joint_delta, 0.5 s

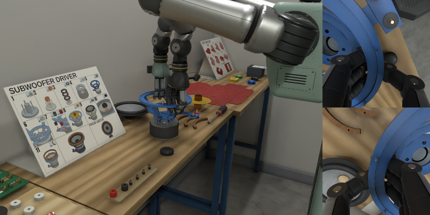R joints 110 11 -123 82 -63 24 26, 590 -76 992, -1 1 -100, -70 71 1, 0, tips 0 -6 143, 23 1 145, 0 6 146, -23 1 145. L joints 108 18 -110 112 -72 10 149, 446 52 994, -1 2 -100, -83 56 2, 0, tips 0 5 143, 23 -2 145, 0 -7 147, -23 -4 145. Torso joints 784. Base. Camera -15 1076 1380, 43 -84 -32, -88 -47 3

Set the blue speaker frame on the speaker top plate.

R497488500496498499499500t500517490i500496498m500488495r500498499 L495509498507504492504500t500482490i500502499m500514494r500504498 B500500500
